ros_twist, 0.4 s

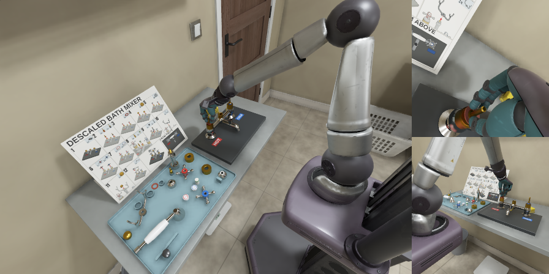R 582 -21 942, 0 0 -100, 99 -10 0, 9, tips 14 34 125, 24 56 125, 7 60 125, -10 42 58, -22 41 52. Base. Camera 121 470 1504, 50 -50 -71, -76 -65 -9

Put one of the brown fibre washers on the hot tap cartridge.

twist: {linear: {x: 0.000, y: 0.001, z: -0.004}, angular: {x: 0.00, y: 0.00, z: 0.00}}
gripper: {position: 0.000}
thumb: {thumb_x: 0.000, thumb_y: 0.002, thumb_z: -0.001}
index: {index_x: 0.001, index_y: -0.003, index_z: 0.000}
middle: {middle_x: 0.000, middle_y: -0.003, middle_z: 0.001}
ring: {ring_x: 0.000, ring_y: 0.000, ring_z: 0.000}
little: {little_x: 0.000, little_y: 0.000, little_z: 0.000}
cmd_vel: {linear: {x: 0.000, y: 0.000}, angular: {z: 0.000}}
